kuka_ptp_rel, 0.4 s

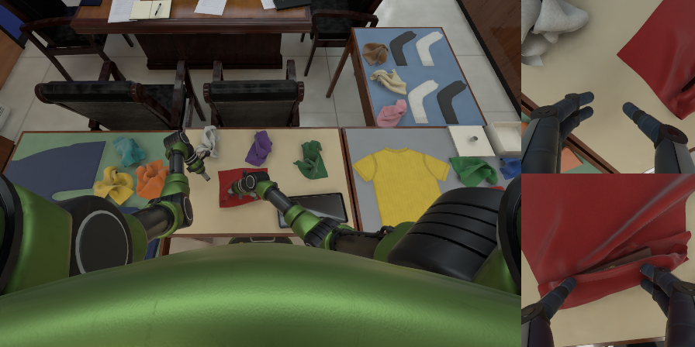R joints -40 3 66 40 -46 110, 362 84 814, 0 0 -100, -5 -100 0, 90, tips 0 -54 145, 12 53 147, -12 53 147. L joints 15 13 59 20 -108 31, 456 282 852, 0 0 -100, -71 -71 0, 40, tips 0 29 146, 12 -28 147, -12 -28 147. Torso joints 828. Base. Head 0 69. Camera 90 1 1808, 36 0 -93, 0 -100 0

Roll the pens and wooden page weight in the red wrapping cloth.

R: PTP_REL {A1 1.20, A2 1.82, A3 -2.18, A4 -0.07, A5 0.64, A6 0.68}
R: GRIP(90.3)
L: GRIP(40.1)
